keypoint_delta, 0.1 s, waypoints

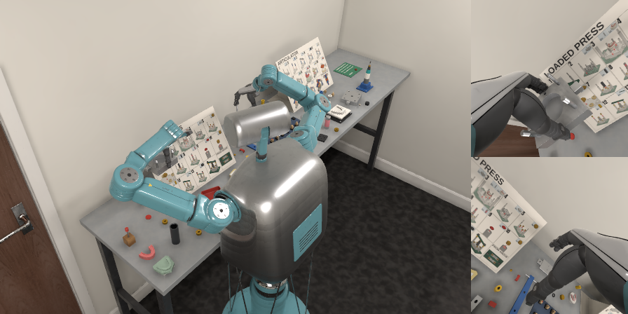R 45 1090 1636, 0 100 0, -77 0 64, 96, tips 15 -12 123, 21 106 124, 4 106 125. L -302 1120 1314, 0 100 0, 76 0 -65, 86, tips 16 2 125, 21 -99 126, 4 -99 125. Base. Camera 1388, 0 64 76, 100 0 0

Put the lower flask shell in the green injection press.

R502500500499500500500500501 L501497500490501511512501490t502455496i499530502m500517499 B487464500
